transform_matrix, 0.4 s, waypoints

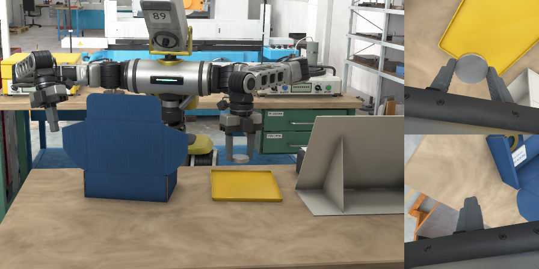R 454 -278 1013, 25 25 -93, 29 90 32, 0. L 495 287 973, 3 1 -100, -51 86 -1, 53. Base. Camera 1992 365 1433, -96 -12 -26, -13 99 2
right matrix: -0.921 0.294 0.254 0.454 0.357 0.899 0.254 -0.278 -0.153 0.324 -0.933 1.013; gripper: 0.000
left matrix: -0.858 -0.512 0.029 0.495 -0.512 0.859 0.010 0.287 -0.030 -0.006 -1.000 0.973; gripper: 0.053
base: 0.000 0.000 0.000

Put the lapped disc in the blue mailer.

right matrix: -0.921 0.294 0.254 0.454 0.357 0.899 0.254 -0.278 -0.154 0.325 -0.933 1.013
left matrix: -0.964 -0.260 0.058 0.496 -0.260 0.966 0.008 0.144 -0.058 -0.007 -0.998 0.977; gripper: 0.043
